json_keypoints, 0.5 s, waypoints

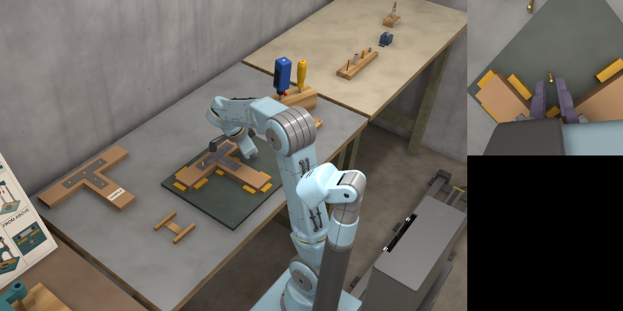R 434 -193 30, -23 -41 -88, -87 50 0, 16. Base. Camera -303 810 1107, 47 -58 -66, -77 -63 1
{"arm": {"points": [462.2, -143.0, 135.2, 449.6, -201.6, 29.7, 418.5, -183.6, 29.5]}, "base": [0.0, 0.0, 0.000]}

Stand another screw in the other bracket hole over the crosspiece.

{"arm": {"points": [455.7, -142.7, 120.2, 444.0, -201.2, 14.5, 412.6, -183.7, 14.4]}}
